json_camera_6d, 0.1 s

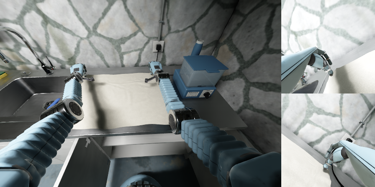R 86 -184 817, -5 31 95, -11 -95 30, 25, tips 16 68 126, 25 110 127, 6 109 127, -12 109 122, -29 113 107. L -443 -160 792, -16 33 93, 31 91 -28, 23, tips 16 -69 127, 26 -109 128, 6 -109 127, -11 -108 123, -28 -111 107. Camera 1400, 0 -70 -71
{"right": {"position": [0.086, -0.184, 0.817], "rotation": [-0.993, 0.084, -0.084, -0.106, -0.948, 0.302], "gripper": 0.025, "thumb": [0.016, 0.068, 0.126], "index": [0.025, 0.110, 0.127], "middle": [0.006, 0.109, 0.127], "ring": [-0.012, 0.109, 0.122], "little": [-0.029, 0.113, 0.107]}, "left": {"position": [-0.443, -0.160, 0.792], "rotation": [0.937, -0.247, 0.246, 0.312, 0.909, -0.275], "gripper": 0.023, "thumb": [0.016, -0.069, 0.127], "index": [0.026, -0.109, 0.128], "middle": [0.006, -0.109, 0.127], "ring": [-0.011, -0.108, 0.123], "little": [-0.028, -0.111, 0.107]}}

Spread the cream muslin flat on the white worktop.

{"right": {"position": [0.085, -0.192, 0.820], "rotation": [-0.993, 0.080, -0.089, -0.102, -0.953, 0.285], "gripper": 0.033, "thumb": [0.016, 0.064, 0.126], "index": [0.025, 0.115, 0.127], "middle": [0.006, 0.115, 0.127], "ring": [-0.012, 0.115, 0.122], "little": [-0.028, 0.118, 0.107]}, "left": {"position": [-0.444, -0.167, 0.794], "rotation": [0.937, -0.247, 0.246, 0.312, 0.909, -0.276], "gripper": 0.033, "thumb": [0.016, -0.063, 0.127], "index": [0.025, -0.114, 0.128], "middle": [0.006, -0.115, 0.127], "ring": [-0.011, -0.116, 0.123], "little": [-0.028, -0.118, 0.107]}}
